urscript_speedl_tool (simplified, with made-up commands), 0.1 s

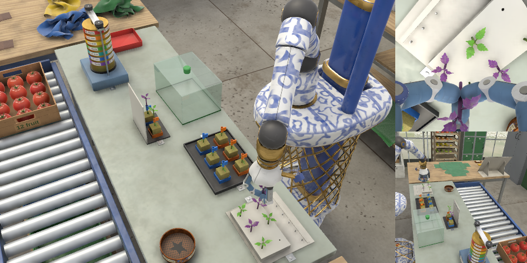R 188 982 735, -1 100 -1, -74 -1 -68, 1, tips 0 -10 132, 7 4 132, -6 3 132. Base. Camera 1105, 0 70 72, 100 0 0

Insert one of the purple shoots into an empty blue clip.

speedl(in_tool([-0.228, -0.050, -0.040, -0.01, 0.01, -0.26]), a=5)
rq_move(255)
set_thumb([0.000, 0.000, 0.000])
set_index([0.000, 0.000, 0.000])
set_middle([0.000, 0.000, 0.000])
set_base([0.000, 0.000, 0.00])
